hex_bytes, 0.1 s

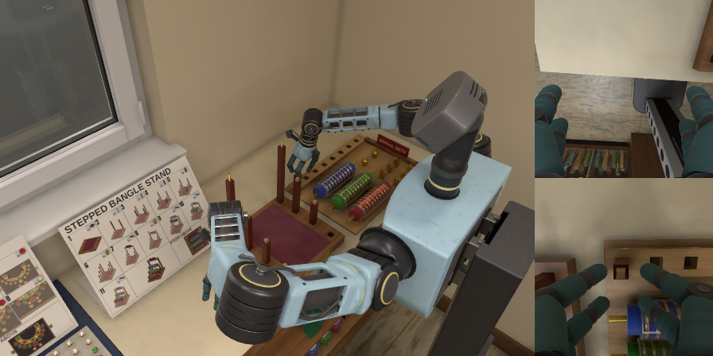R 115 1069 1246, -12 99 11, 69 0 72, 30, tips 19 -23 131, 19 23 131, -19 22 131, -19 -23 131. L -85 919 663, 0 100 0, 65 0 76, 112, tips 19 66 131, 19 -66 131, -19 -66 131, -19 66 131. Base. Camera 1174, 0 66 75, 100 0 0

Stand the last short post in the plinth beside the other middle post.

80A7FE808800800800BB9800800800800800800800800800800800800800800800800800800000800800800800800800800800800800800800800800800
